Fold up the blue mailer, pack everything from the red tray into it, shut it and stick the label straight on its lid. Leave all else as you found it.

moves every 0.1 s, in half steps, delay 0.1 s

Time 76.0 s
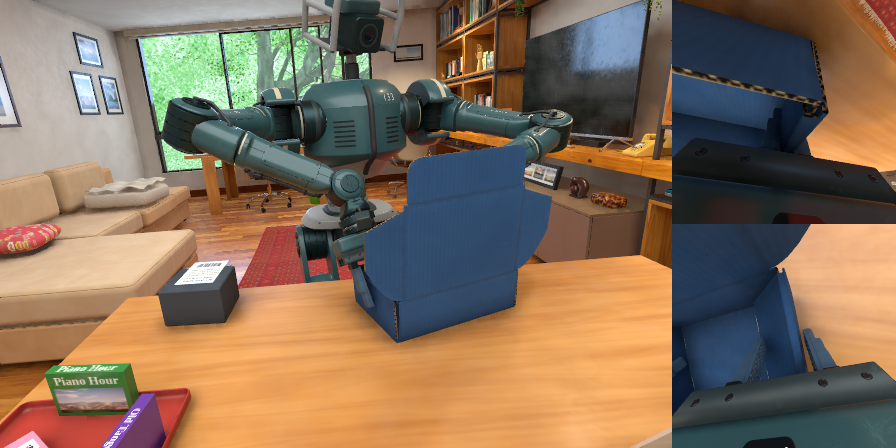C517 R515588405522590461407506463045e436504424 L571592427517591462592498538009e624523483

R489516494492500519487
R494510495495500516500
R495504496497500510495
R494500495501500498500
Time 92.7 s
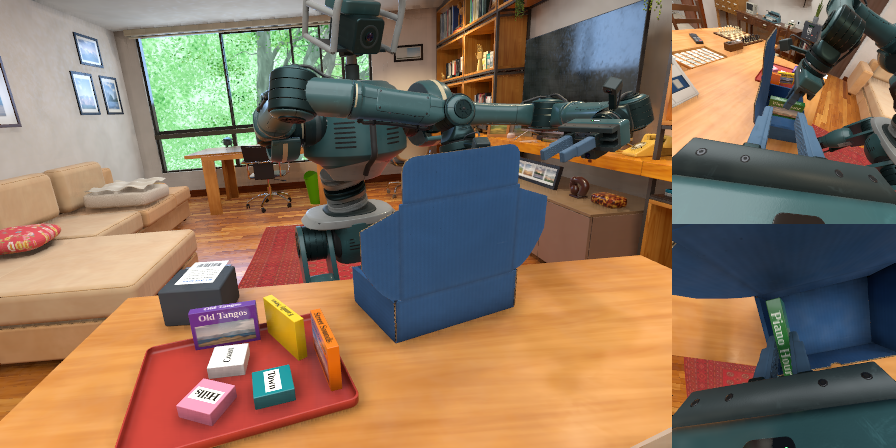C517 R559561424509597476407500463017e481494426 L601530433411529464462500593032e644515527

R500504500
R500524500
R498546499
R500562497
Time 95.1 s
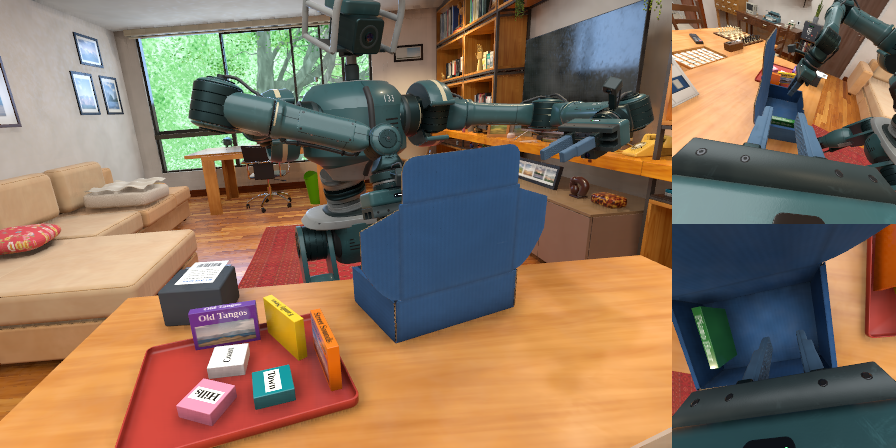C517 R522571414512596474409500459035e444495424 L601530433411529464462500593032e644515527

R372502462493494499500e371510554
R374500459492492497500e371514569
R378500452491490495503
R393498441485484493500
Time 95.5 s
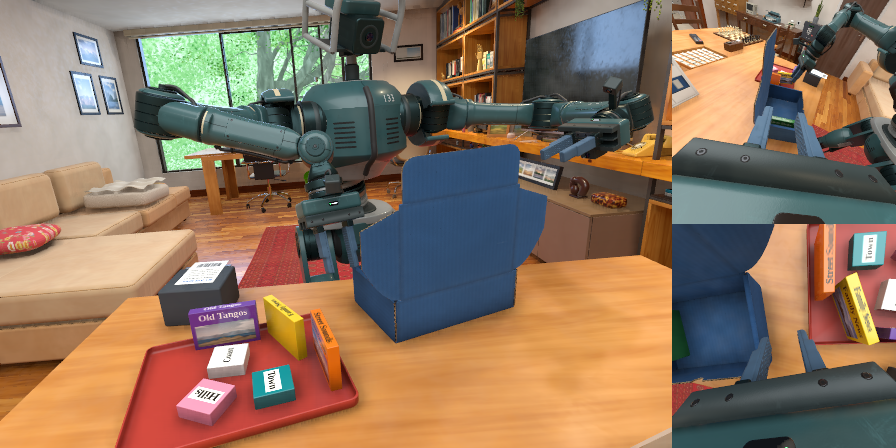C517 R490570405517594469411501454041e408499440 L601530433411529464462500593032e644515527

R411500435482478491500
R439506444483480492500
R462510457487484494500
R483506476492490497500
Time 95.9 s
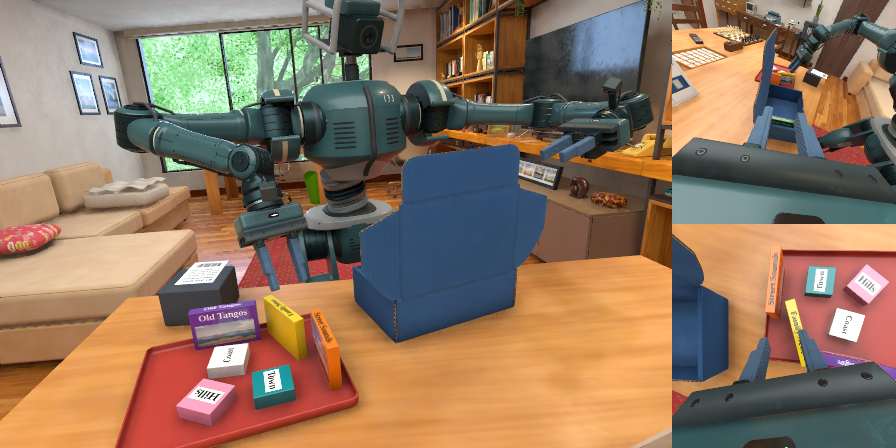C517 R474571393527589462418500443041e397503451 L601530433411529464462500593032e644515527

hold
hold
hold
hold
R503506500500502500500
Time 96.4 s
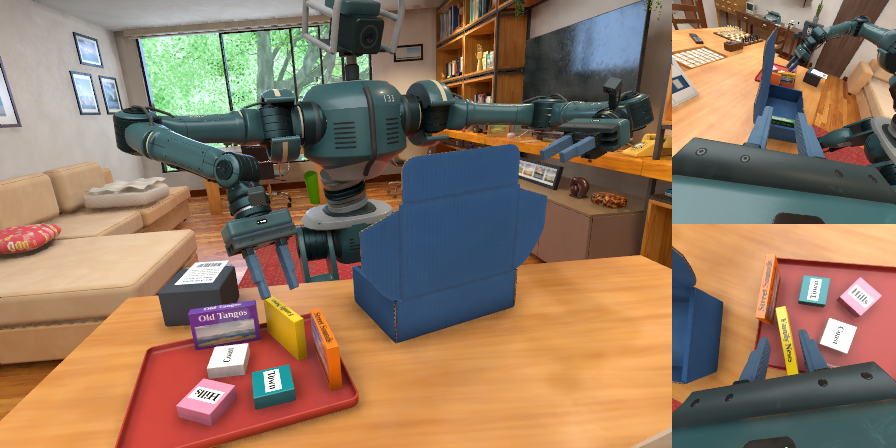C517 R472572390530587460420500439041e395504453 L601530433411529464462500593032e644515527

R503512500500504500500
R501524498
R500534500
R500538500
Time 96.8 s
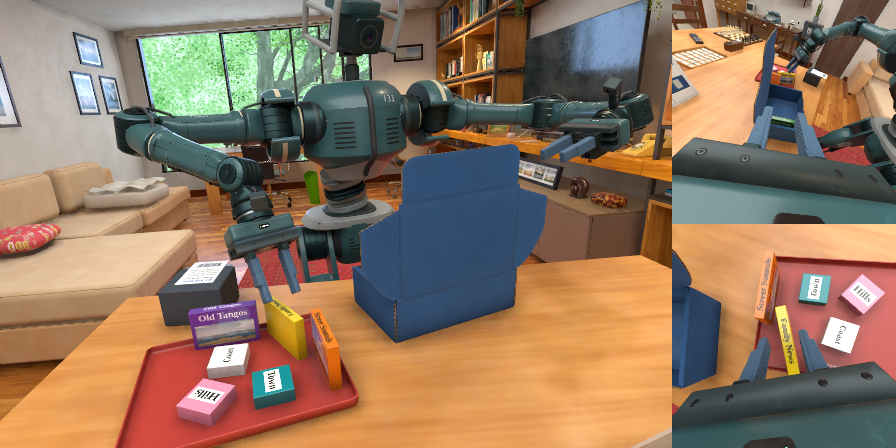C517 R472576390529587460419500441041e396505451 L601530433411529464462500593032e644515527

R500536500500502500471
R500522500e505498494
R500506500
hold
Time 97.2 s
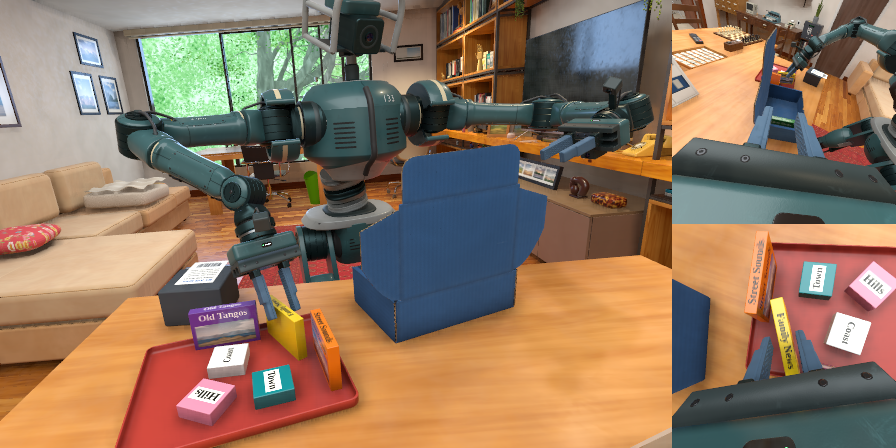C517 R472582390529587460419500442024e398506450 L601530433411529464462500593032e644515527

hold
R500500500
R500496500
R500470500
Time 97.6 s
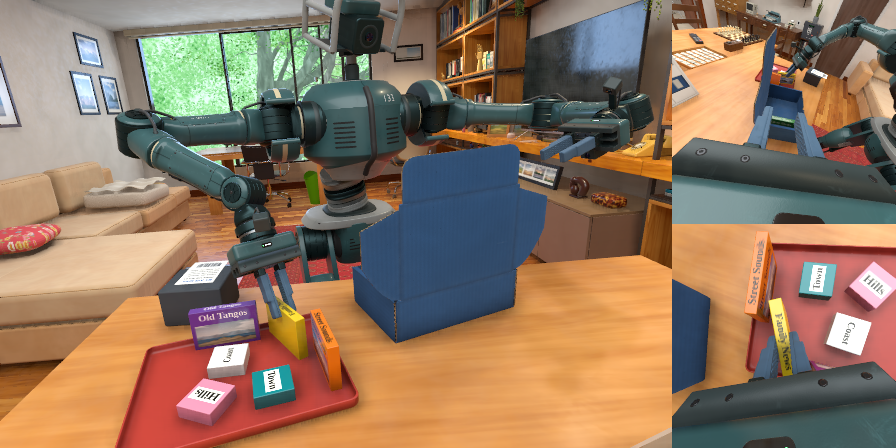C517 R472582390529587460419500442017e397506450 L601530433411529464462500593032e644515527

R500440500
R500416503
R507408508
R523424526500502500500
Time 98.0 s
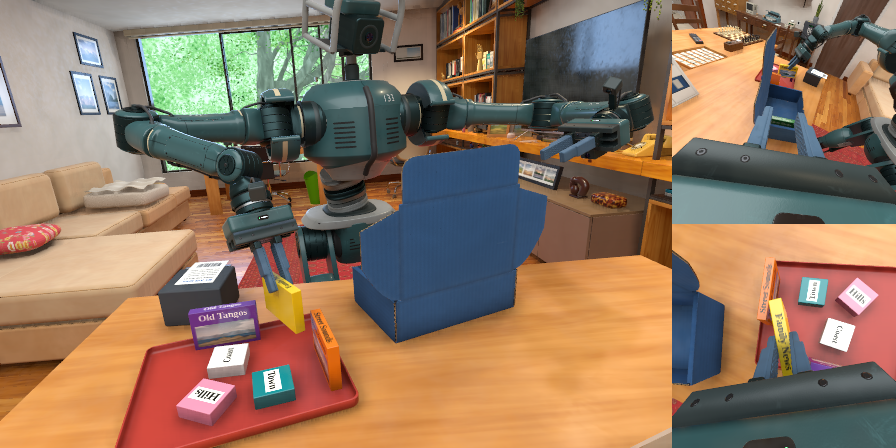C517 R473565391529587460419500441017e395503453 L601530433411529464462500593032e644515527

R544450545500506500500e510478490
R573476555500510500500e535470462
R598494557500510500500
R614500549500510500500
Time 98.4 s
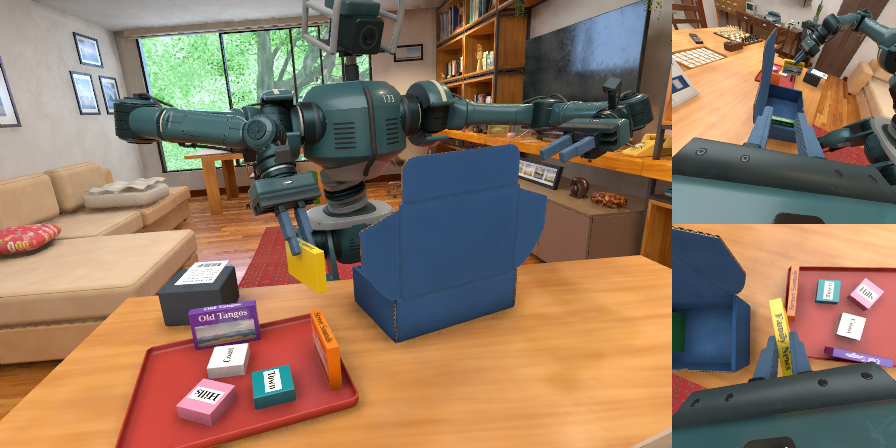C517 R488558402526587458415499447017e402497446 L601530433411529464462500593032e644516527

R624502540500510497500
R628502532500510497500e632472421
R627500529501512498500e645474433
R629500528500510500500e649482450
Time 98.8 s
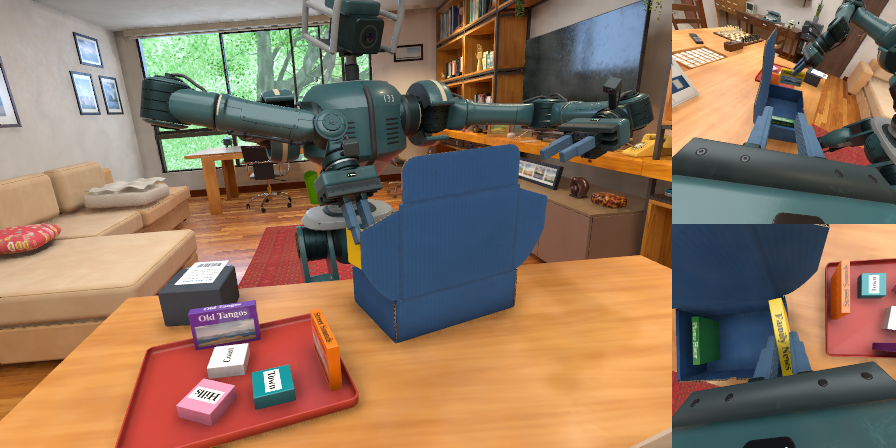C517 R512558409523587456412499453017e422493432 L601529433411529464462500593032e644515527

R627502526500510500500e644494466
R621500524500510497500e636500483
R609500523500508497500
R588504518500506500500
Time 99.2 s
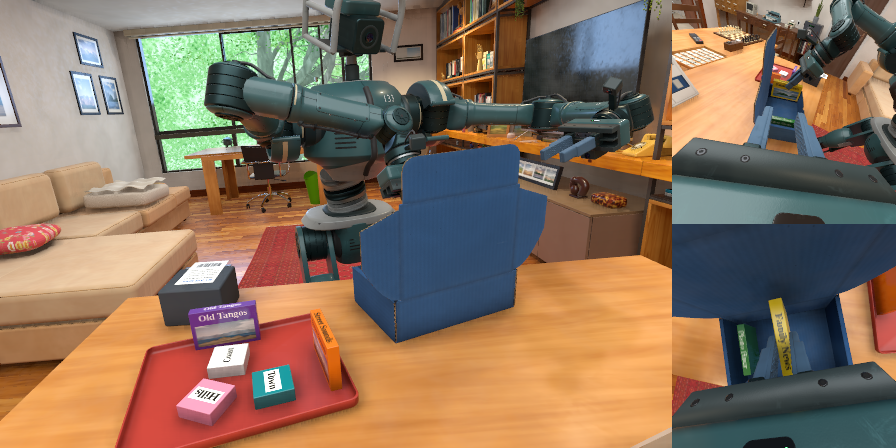C517 R542559415519587454408500461017e461491423 L601530433411529464462500593032e644516527

R564508512500504500500
R533506506
R509502502
hold
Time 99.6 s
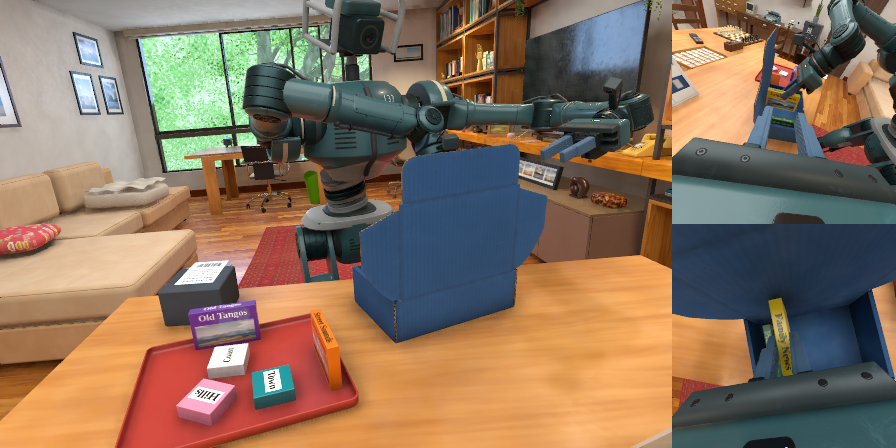C517 R551560417518587454407499463017e471493424 L601530433411529464462500593032e644516527

hold
R500524497
R498548496
R498562496
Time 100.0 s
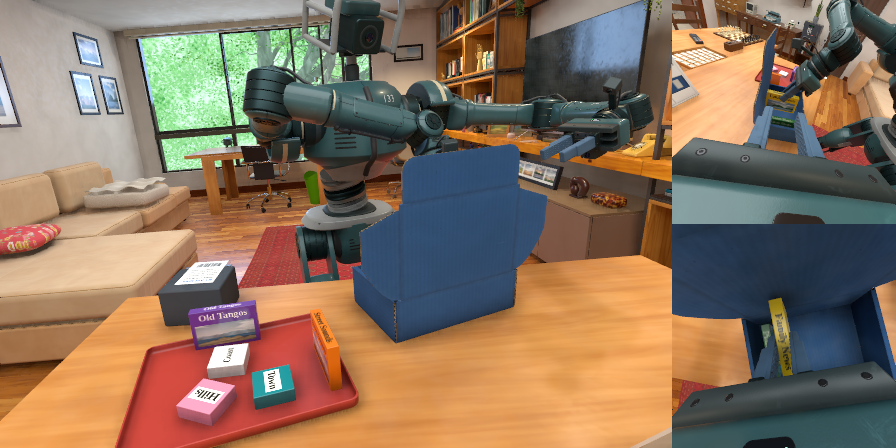C517 R551564417518587454407499463017e471494424 L601530433411529464462500593032e644516527

R498566499e508534496
R500558500e511526499
R500542500
R500534500
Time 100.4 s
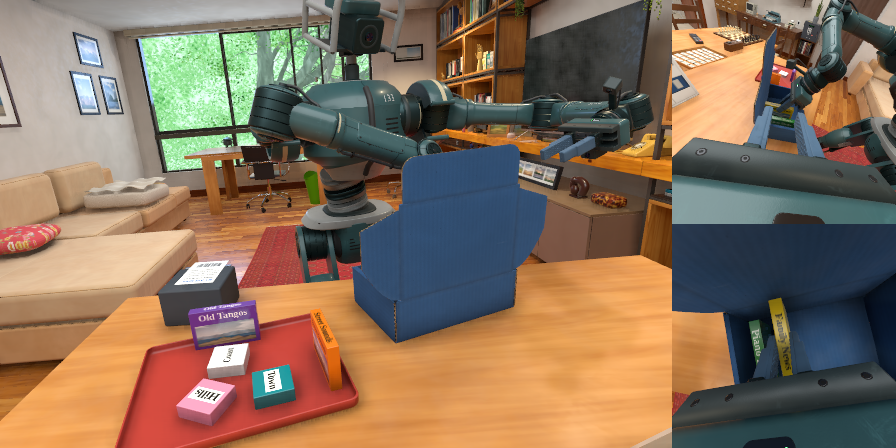C517 R551578416518587454407499463017e473502423 L601530433411529464462500593032e644515527

R500528500500498500515
R500516500500500500509
hold
hold
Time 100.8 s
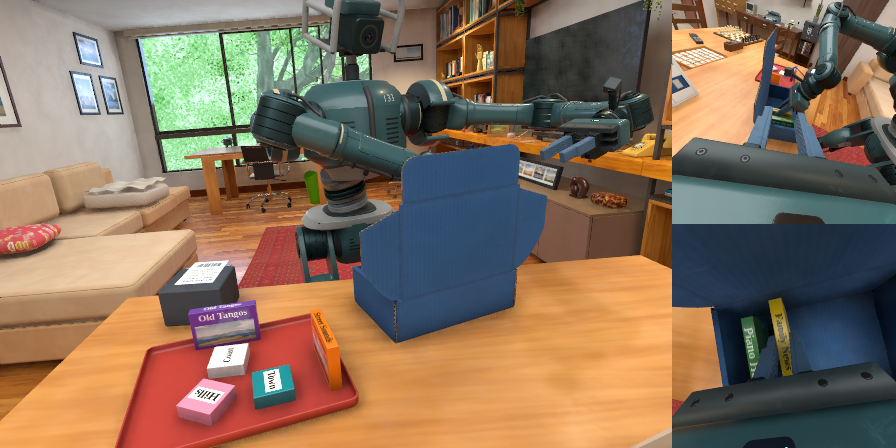C517 R551582416518587454407499463017e474505423 L601530433411529464462500593032e644515527

hold
hold
hold
hold
R500496500
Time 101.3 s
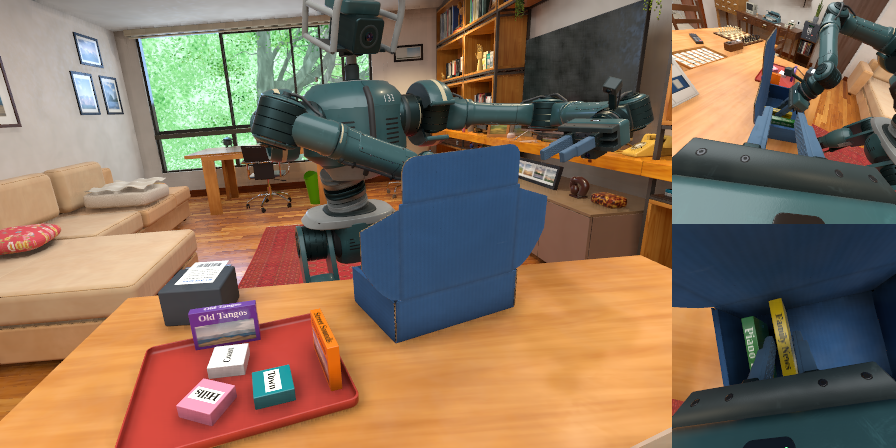C517 R551582416518587454407500463026e474505423 L601530433411529464462500593032e644515527

R500474500
R498452499
R491448498
R481456495500500500503
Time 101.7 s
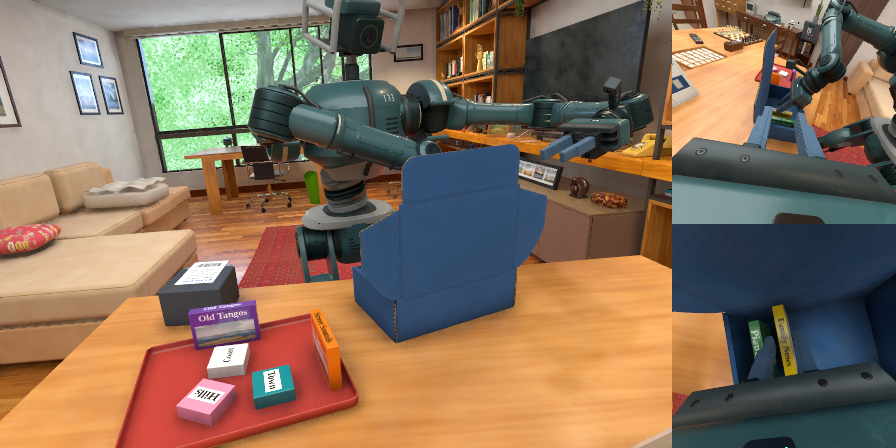C517 R550573416518587454407500463026e472500423 L601530433411529464462500593032e644515527

R458472485
R435486476e430482495
R409492466e406480500
R391492460500500500506e385486506
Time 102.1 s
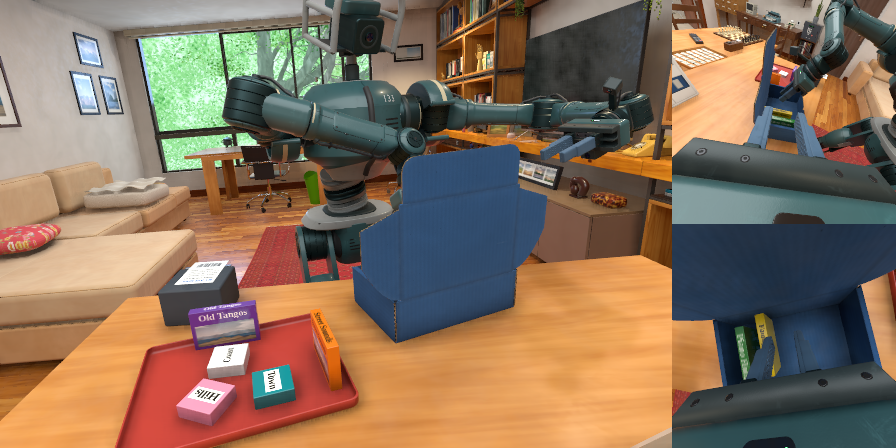C517 R536569411518587453407500463029e456496422 L601530433411529464462500593032e644516527

R383490458e372492516
R381492457500502500503e376494527
R384492454
R384494449500502503503
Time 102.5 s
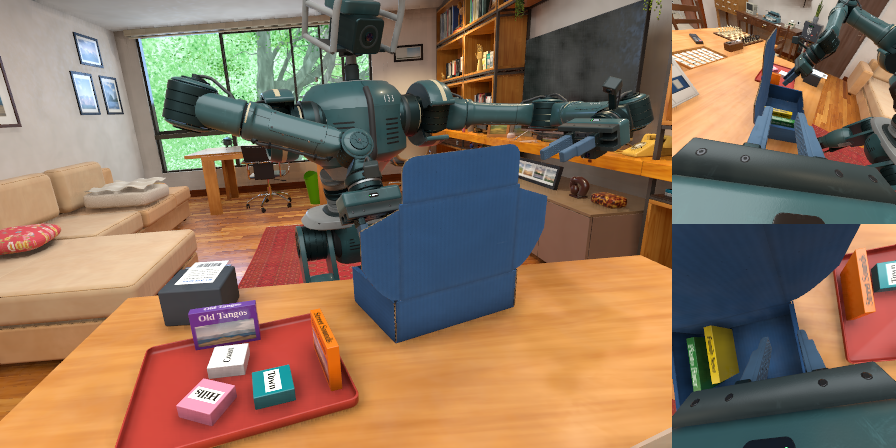C517 R510567401519586453407500463038e429495428 L601530433411529464462500593032e644515527

R389498440500504503500
R405502427e429506541
R442510416500506500500
R479516410500508500500
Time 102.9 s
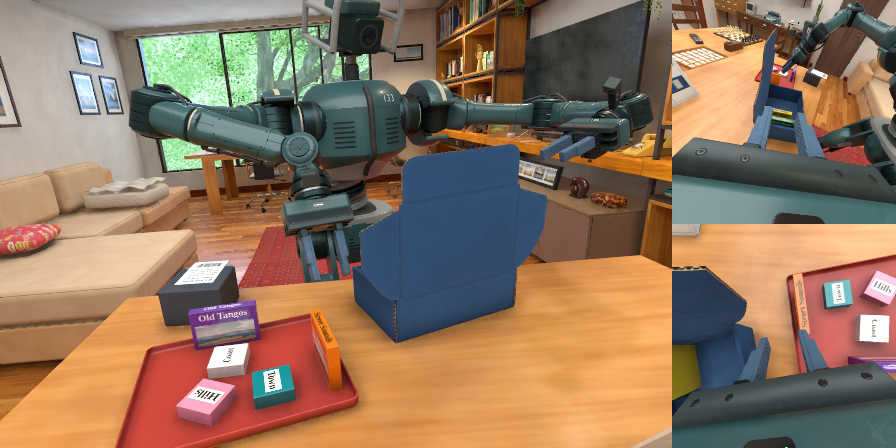C517 R490567386517587453406500466041e414497436 L601529433411529464462500593032e644515527

R502524430
R508524455499504502500
R506514479
hold
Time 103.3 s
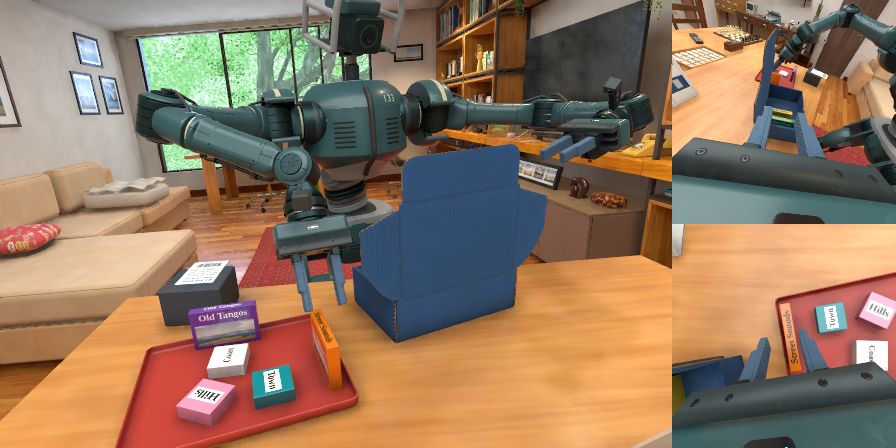C517 R491572374515587452405499469041e419499432 L601530433411529464462500593032e644515527

hold
hold
R498502496500502500500
R493506492
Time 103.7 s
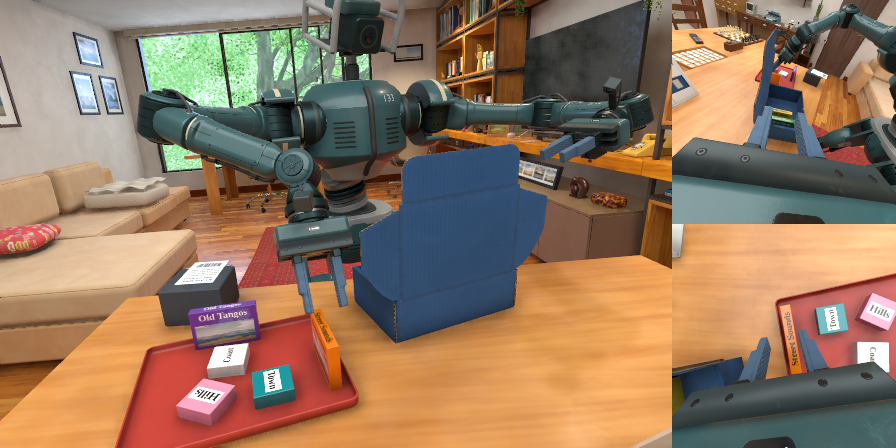C517 R491572374515587452405499470041e419499432 L601530433411529464462500593032e644515527

R492512491501504498500
R493516492501506498500
R498524493
R500530497e509504495
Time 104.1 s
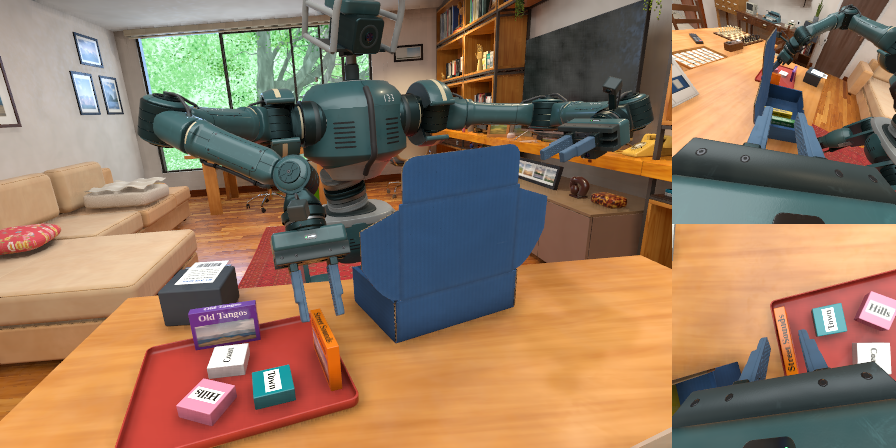C517 R489575373514587452404500472041e419500432 L601530433411529464462500593032e644515527

R500534500e509506495
R500528500499500502471
R500518500
R500506500
